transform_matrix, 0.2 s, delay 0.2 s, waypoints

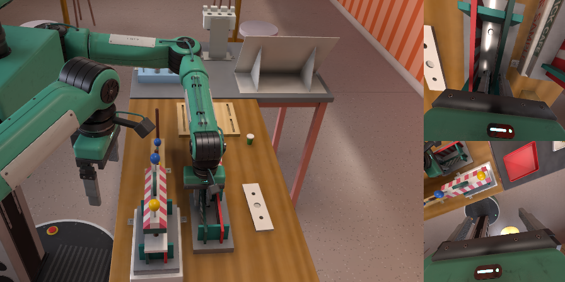R 392 -275 357, 0 0 -100, 0 -100 0, 110. L 575 -45 57, 0 0 -100, -99 -17 0, 21. Base. Camera 604 -783 890, -2 77 -63, 99 8 7
right matrix: 1.000 0.000 -0.002 0.392 0.000 -1.000 0.001 -0.275 -0.002 -0.001 -1.000 0.357; gripper: 0.110
left matrix: 0.167 -0.986 -0.003 0.575 -0.986 -0.167 0.001 -0.045 -0.001 0.002 -1.000 0.057; gripper: 0.021
base: 0.000 0.000 0.000

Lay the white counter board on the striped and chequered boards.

right matrix: 1.000 0.000 -0.001 0.392 0.000 -1.000 0.000 -0.274 -0.001 0.000 -1.000 0.357
left matrix: 0.163 -0.987 -0.004 0.575 -0.987 -0.163 -0.003 -0.045 0.002 0.004 -1.000 0.067
